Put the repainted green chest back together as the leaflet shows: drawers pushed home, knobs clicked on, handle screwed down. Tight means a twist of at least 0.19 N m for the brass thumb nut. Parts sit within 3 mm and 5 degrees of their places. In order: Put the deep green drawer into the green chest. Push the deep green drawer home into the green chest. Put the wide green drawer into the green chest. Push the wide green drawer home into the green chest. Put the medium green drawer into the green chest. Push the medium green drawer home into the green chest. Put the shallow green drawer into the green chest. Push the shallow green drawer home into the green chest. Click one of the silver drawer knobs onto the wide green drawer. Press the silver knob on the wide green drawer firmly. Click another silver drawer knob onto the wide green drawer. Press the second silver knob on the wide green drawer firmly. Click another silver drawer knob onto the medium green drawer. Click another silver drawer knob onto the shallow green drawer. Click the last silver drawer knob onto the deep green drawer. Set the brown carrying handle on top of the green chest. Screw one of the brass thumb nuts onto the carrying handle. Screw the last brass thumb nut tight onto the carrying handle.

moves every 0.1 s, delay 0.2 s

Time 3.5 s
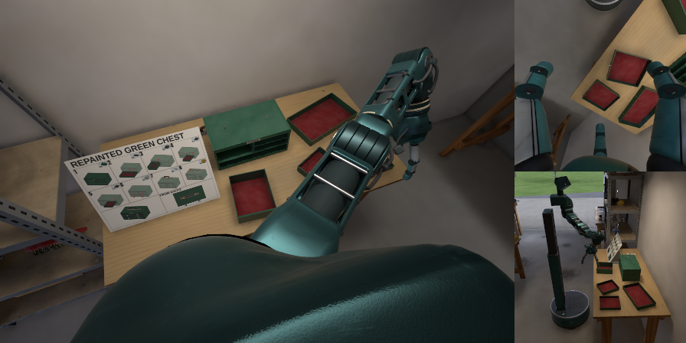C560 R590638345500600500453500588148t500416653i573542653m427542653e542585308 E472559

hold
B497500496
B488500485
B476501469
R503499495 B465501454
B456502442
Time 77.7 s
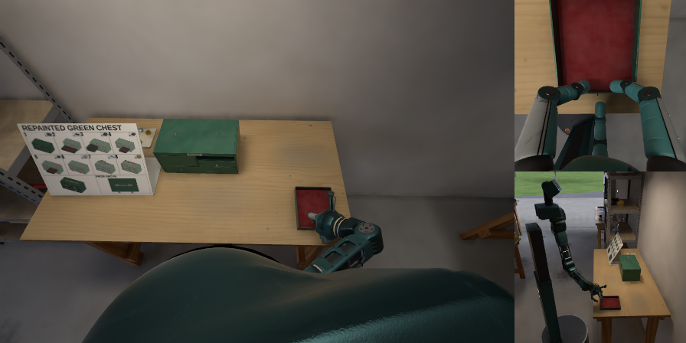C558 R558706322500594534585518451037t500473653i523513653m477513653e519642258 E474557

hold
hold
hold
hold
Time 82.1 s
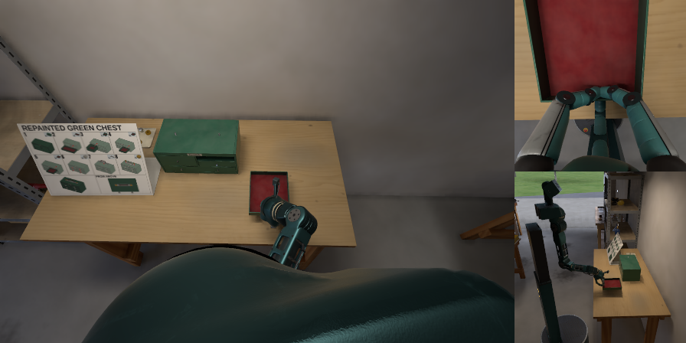C558 R511698331501595532585517449000t500494651i505503652m490506651e496647244 E474557

R454489507
R454490506
R453491506
R453491506
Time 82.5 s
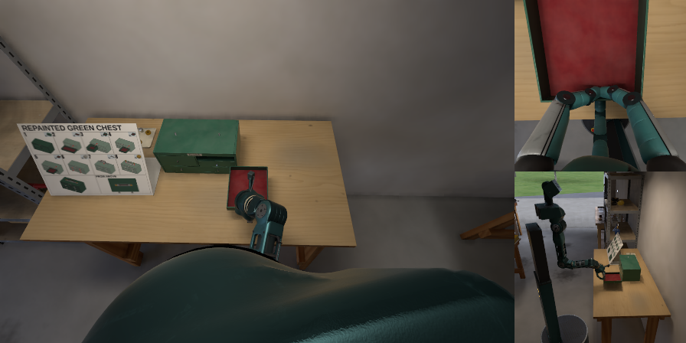C558 R491694334501595532585517449000t500494651i505503652m490506651e494647241 E474557

R454491505
R460492503
R467493502
R477495501
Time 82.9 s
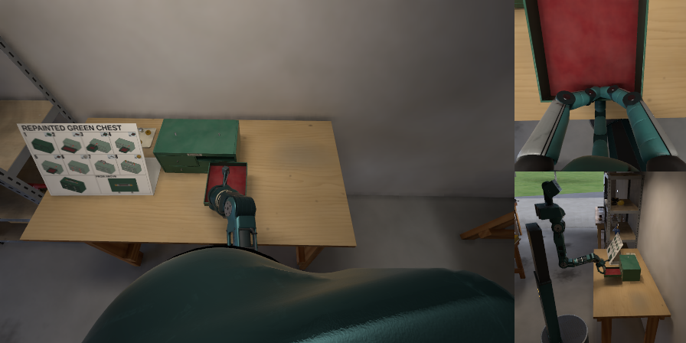C558 R472691336501595532585517449000t500494651i505503652m490506651e494647244 E474557

R486496501
R494498500
hold
R500499499
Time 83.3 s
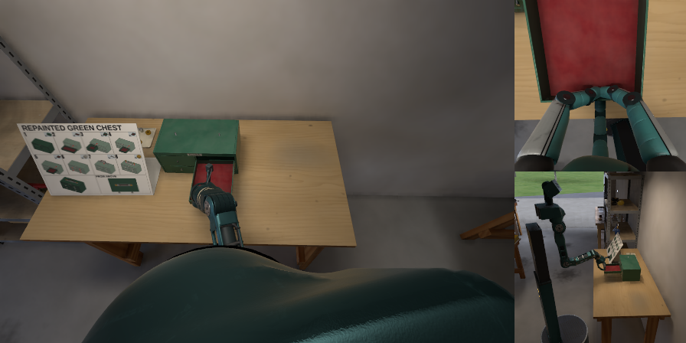C558 R461689337501594533585517449000t500494651i505503652m490506651e493647246 E474557

hold
R500498501
R500498506500501500500
R500497512500501499500
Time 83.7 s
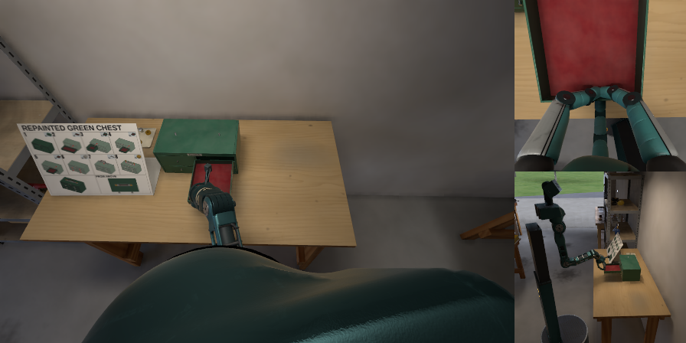C558 R460689337500594533585517450000t500494651i505503652m490506651e493647246 E474557

R501498514500501499500
R501498513
R501499508
hold
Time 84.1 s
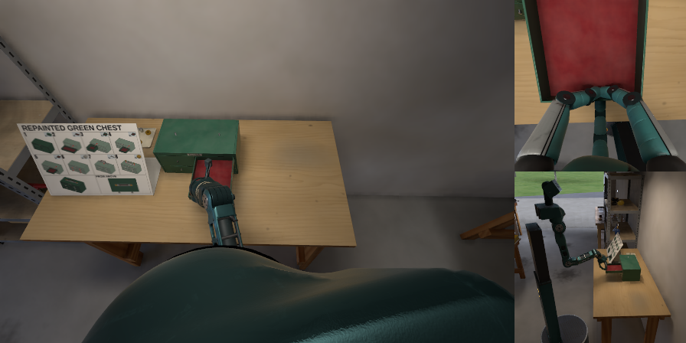C558 R461688342502595532584516448000t500494651i505503652m490506651e492647251 E474557

hold
hold
hold
R500499515
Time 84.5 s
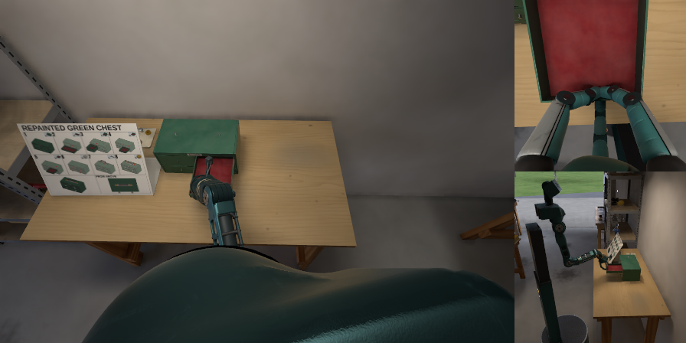C558 R461688343502595532584516448000t500494651i505503652m490506651e491647253 E474557

R500499531
R501498539
R501499538
R501499537
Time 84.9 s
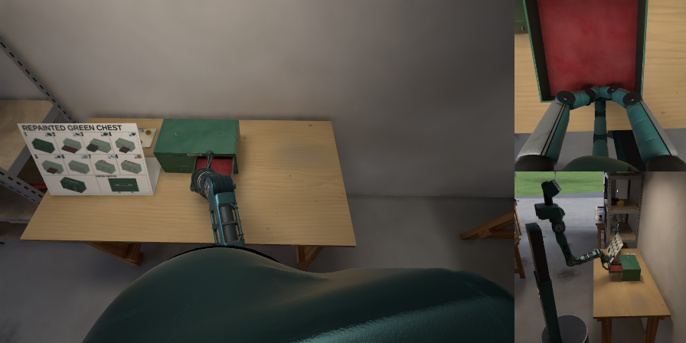C558 R461688352502595532584516448000t500494651i505503652m490506651e490646259 E474557

R501498536
R502497536
R501498534
R501498522
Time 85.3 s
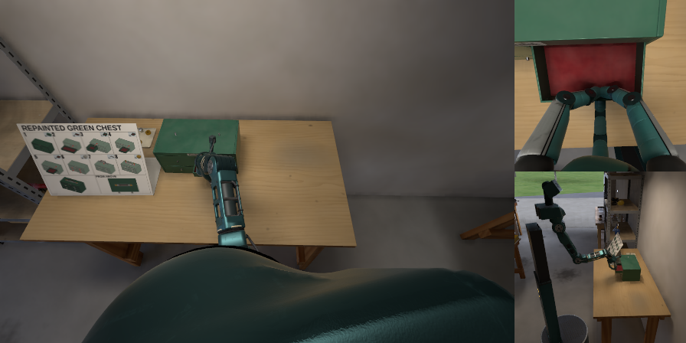C558 R461688367502595531584515448000t500494651i505503652m490506651e488641273 E474557

R501498508
hold
hold
hold
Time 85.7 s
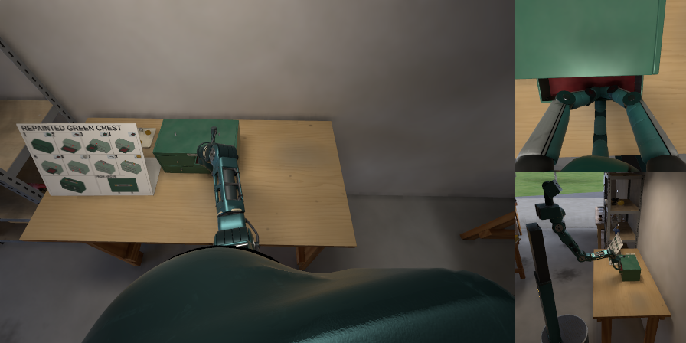C558 R461688375502595531584516448000t500494651i505503652m490506651e487636282 E474557

R500499500
R500499500500500500500t500514492i482490487m519489488
R500498500t500499500i499500500m501500500
Ri501500500m499500500
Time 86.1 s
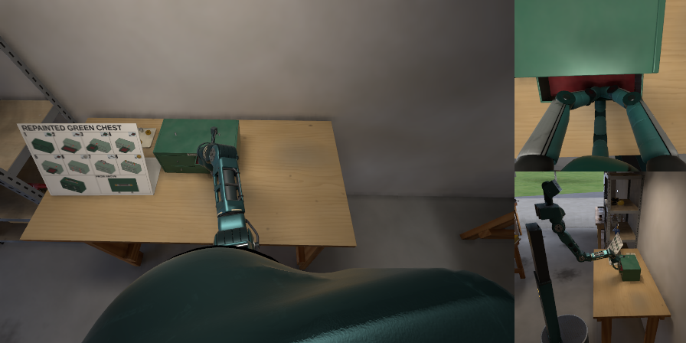C558 R461688375502595532584516448000t500494651i505503652m490506651e487637282 E474557

Rt500499500i501501500m499501500
R500492499t500499499i501501499m500500499
R500480498t500498499i501501499m499501499
R498480491507500500500t500491500i510506499m493504499
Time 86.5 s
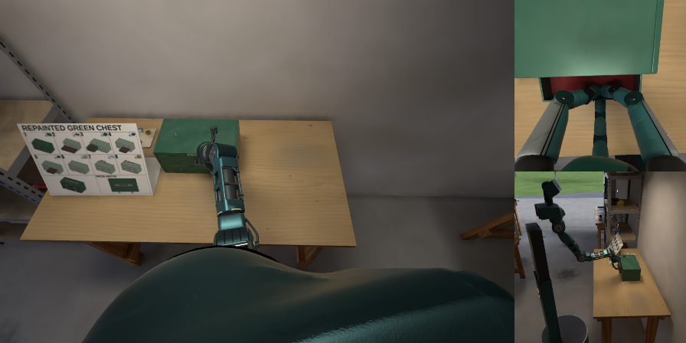C558 R461687375502595532584516448005t500491652i508504653m487507652e487636283 E474557

R495494477519499500500t500487501i514508500m489506500
R492512470527498499500i511506501m492505501
R489526475530497499500m497502501
R492527490524499499500t500498500m501499500
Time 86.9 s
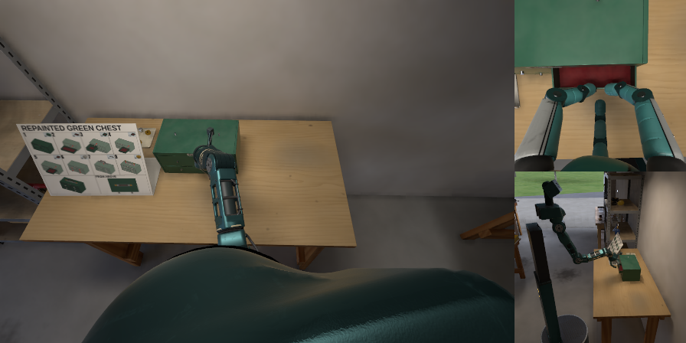C558 R460682369501588547585524453025t500481652i517510652m480511652e487641273 E474557

R499517509513501499500
R501506525m501499500
R502502532
R501501528
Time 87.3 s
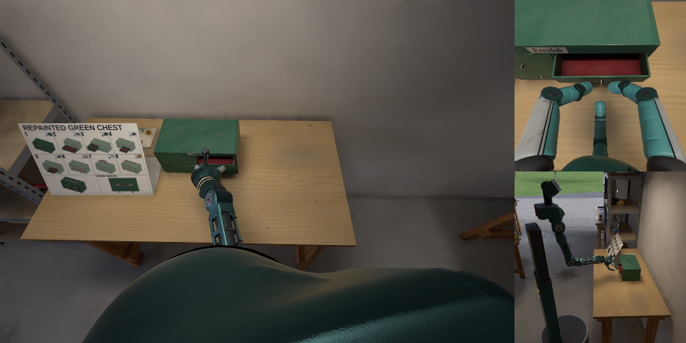C558 R458690370502571570586535462030t500478652i520512653m480512652e489646259 E474557

R500500518t500499501
R500499509
Rt500497501
Rt500496501
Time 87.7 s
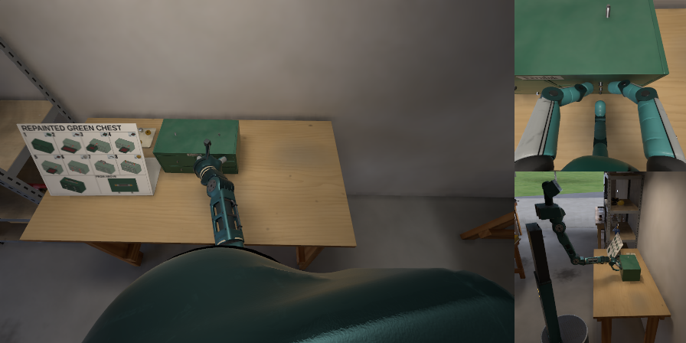C558 R458690379501572570586535462028t500479652i519511652m480512652e487643269 E474557

hold
Rt500495501
R499495496500500502500t500489502i506504501m496502500
R495487484501499505500t500488502i507504500
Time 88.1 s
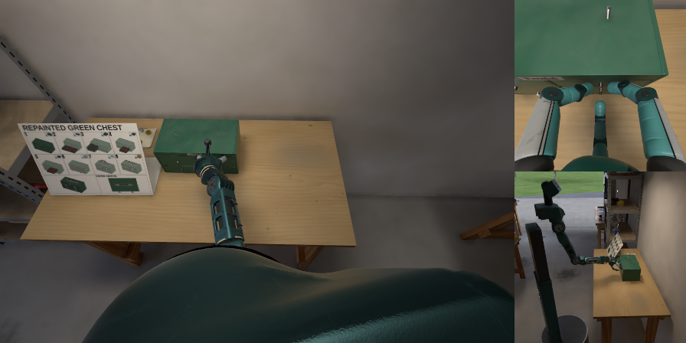C558 R458690379501572570586535462027t500479651i519511652m480512652e487643270 E474557

R489477472501498511500t500490502i505503500
R483464467501496517500t500499500i501501500
R480454466501495521500t500504499
R479451467500495523500
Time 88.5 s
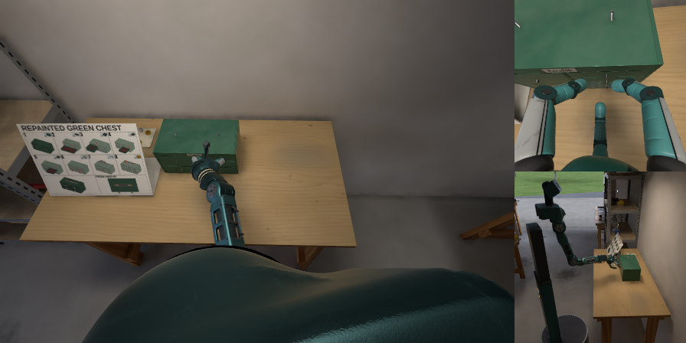C558 R454683371492571570582545464043t500467653i525514652m476514652e489645261 E474557

R478452468500495523500
R478452469500495522500
R478452468500495522500
R479451467500495523500
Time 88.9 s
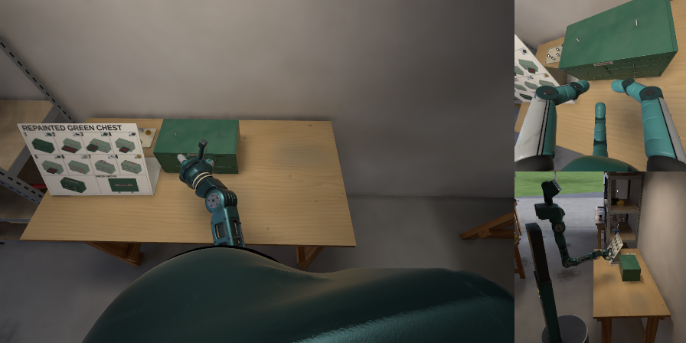C558 R445662357465563569566569470040t500472652i525514653m476514652e492647250 E474557

R479451467501495523500
R479452468501494522500
R483463475500495517500
R492481488500498509500
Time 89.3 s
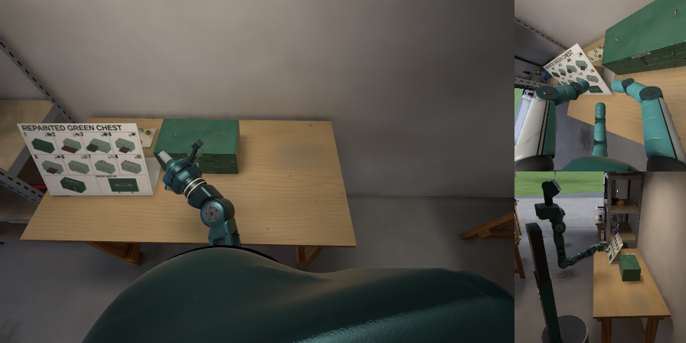C558 R435641344443548566542587474040t500472652i525514653m476514652e494647241 E474557

hold
hold
hold
hold
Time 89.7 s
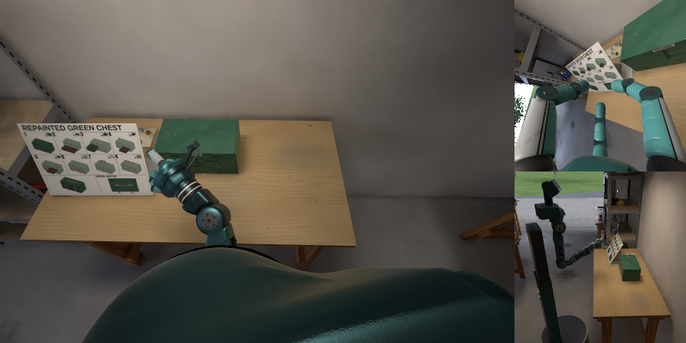C558 R432634339435541564533591475040t500472652i525514653m476514652e495647238 E474557

hold
B500500504
B500500512
B500500523
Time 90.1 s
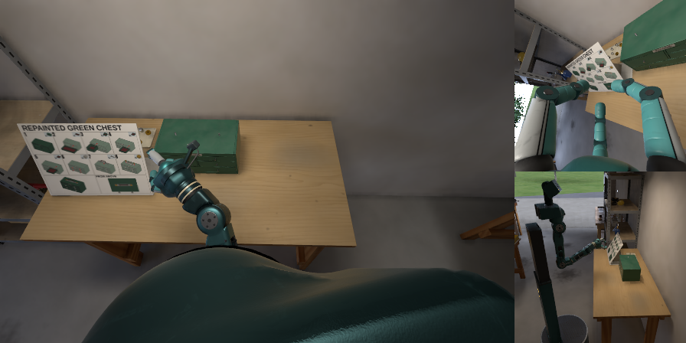C558 R432634339435541564533591475040t500472652i525514653m476514652e495647238 E474557

R499500500 B500500532
R498500499 B500500540
R498500499500499500500 B500500547
B500500555
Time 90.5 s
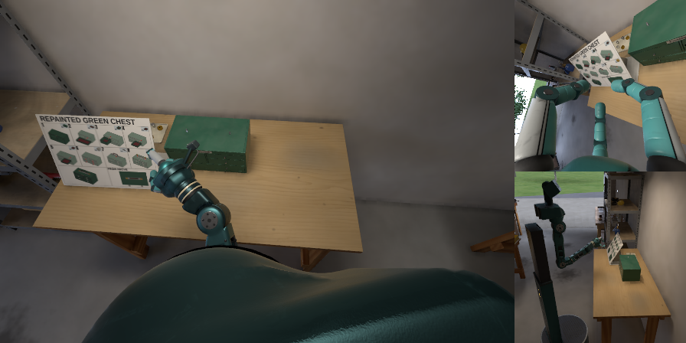C558 R432634339435541564533591475040t500472652i525514653m476514652e495647238 E474557

B500500562
B500500568
B500500573
R499500499 B500500577
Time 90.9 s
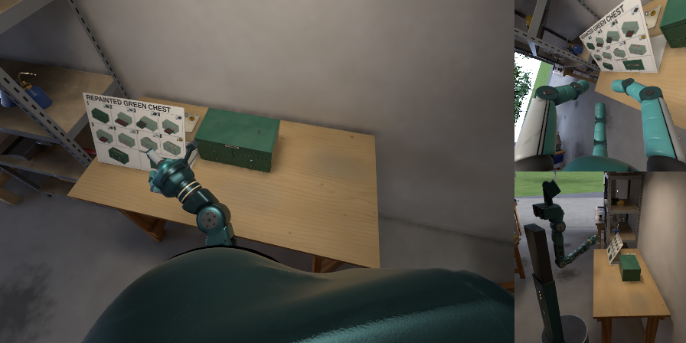C558 R431634338435541564533591475040t500472652i525514653m476514652e495647238 E474557

B500500581
B500500583
B500500585
B500500585
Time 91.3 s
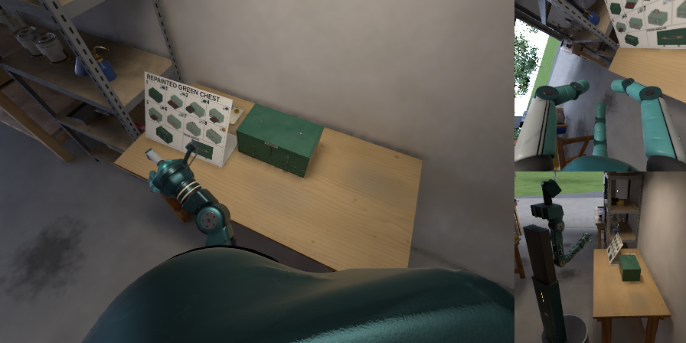C558 R431634338435541564533591475040t500472652i525514653m476514652e496647238 E474557

B500500584
B500500582
B500500580
B500500577
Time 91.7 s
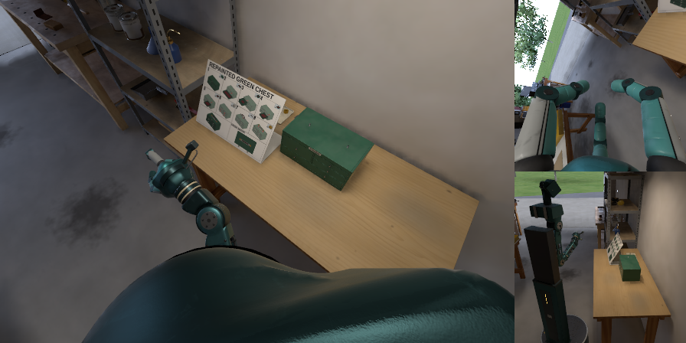C558 R431634338435541564533591475040t500472652i525514653m476514652e496647238 E474557

B500500572
B500500565
B500500559
R501500500 B500500553
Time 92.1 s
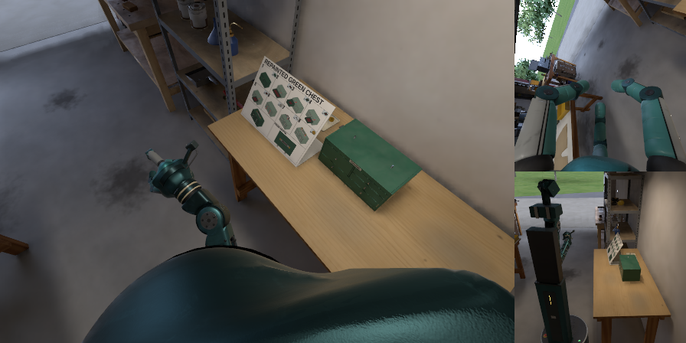C558 R431634338435541564533591475040t500472652i525514653m476514652e495647238 E474557

B500500545
R501500501 B500500536
B500500528
B500500519
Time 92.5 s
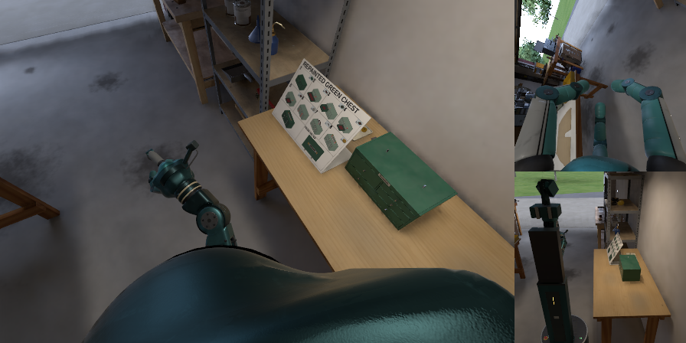C558 R432634338435541564533591475040t500472652i525514653m476514652e496647238 E474557

B500500509
R501500500 B501500500
B505500493
B510500486
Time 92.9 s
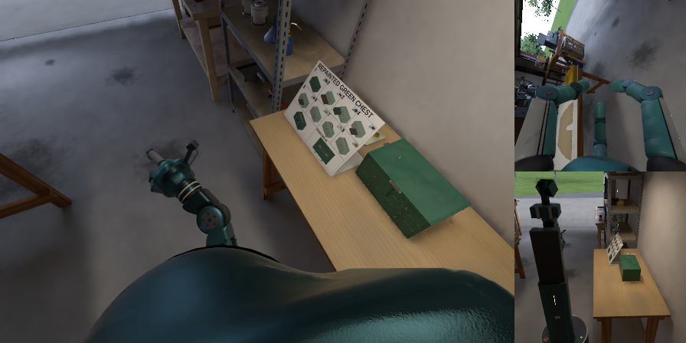C558 R432634339435541564533591475040t500472652i525514653m476514652e495647238 E474557

B514500479
R499501503 B519500472
R500500503500501500500 B524499465
B529499458
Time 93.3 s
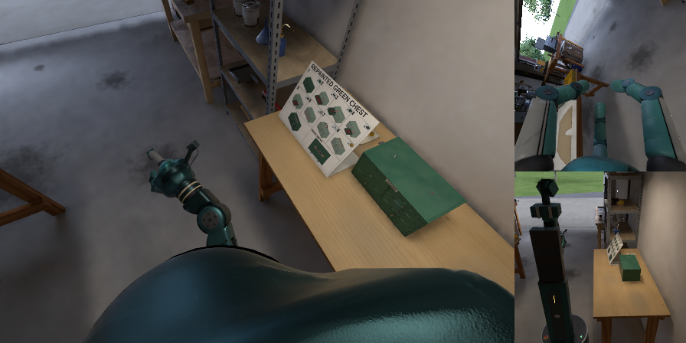C558 R432634339435541564533591475040t500472652i525514653m476514652e495647238 E474557

B533499453
R500501501 B537498448
B541498441
B544497437
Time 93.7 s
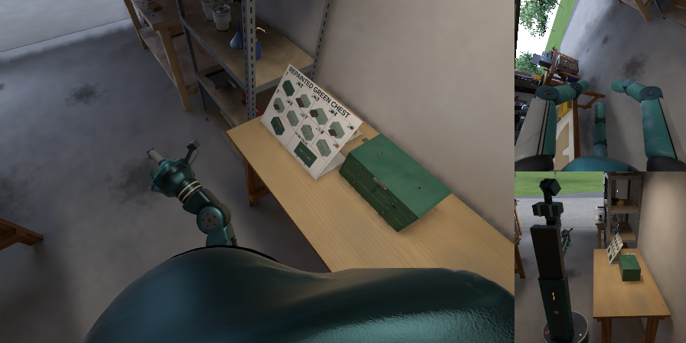C558 R432634339435541565533591475040t500472652i525514653m476514652e495647238 E474557

R501501502 B547497433
B550497429
B553496426
B556496422
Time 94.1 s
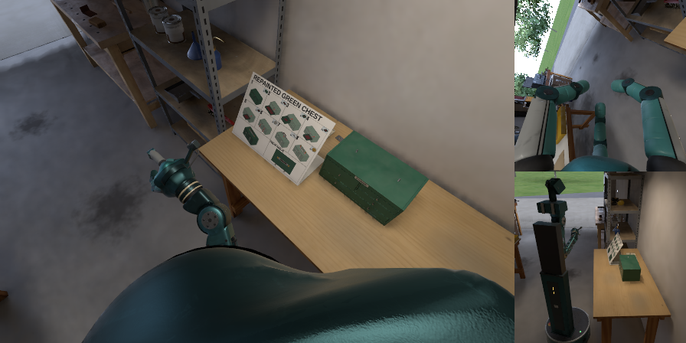C558 R432634339435541565533591475040t500472652i525514653m476514652e495647238 E474557

B558496420
B559495417
B560495414
B561495415
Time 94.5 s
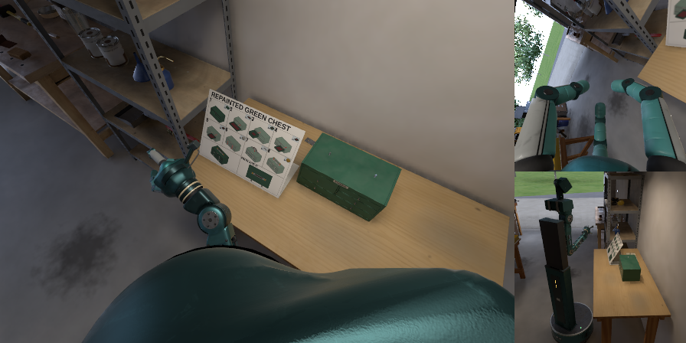C558 R432634339435541564533591475040t500472652i525514653m476514652e497647235 E474557

B561495415
B561495414
B560495415
B560495415
